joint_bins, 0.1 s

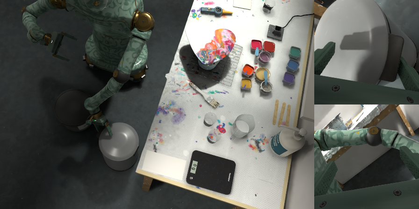R joints 30 47 -5 144 -84 60 -33, 435 -93 792, 6 99 -8, 89 -9 -45, 110. L joints 90 -4 -129 40 -159 79 43, 708 169 373, 50 55 -67, -11 -72 -68, 105. Torso joints 17. Camera 1225 527 2380, -37 -5 -93, -30 95 7

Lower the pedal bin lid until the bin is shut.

128 128 128 128 128 128 128 255 127 127 128 126 128 127 128 243 128
